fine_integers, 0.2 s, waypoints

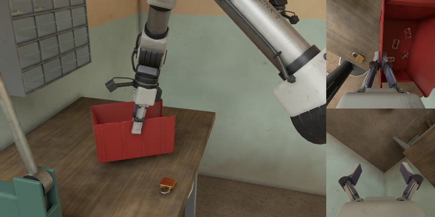R 680 -247 278, 0 0 -100, 0 100 0, 96. L 537 401 146, 8 21 -98, 98 -21 3, 3. Camera -211 714 556, 81 -43 -40, -47 -88 0
68011,-24687,27781,-1,-31395,28,9600,53674,40096,14559,-23429,-18983,-2864,273

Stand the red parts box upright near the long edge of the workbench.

67985,-24698,27790,0,-31407,0,9600,55072,38242,14759,-24979,-17194,-3159,20
